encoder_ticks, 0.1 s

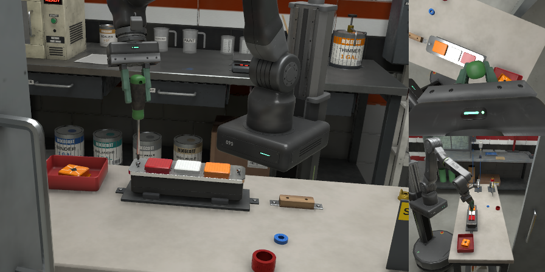R joints 7 31 76 24 66 -75, 593 -44 240, 20 34 -92, 87 -50 0, 33. Torso joints 527. Base. Camera 1318 695 546, -75 -56 -36, -62 79 5
2128,2397,2913,2316,2796,1191,33,527,0,0,2048

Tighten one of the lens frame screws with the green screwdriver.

2137,2456,2820,2316,2956,903,23,527,0,0,2048
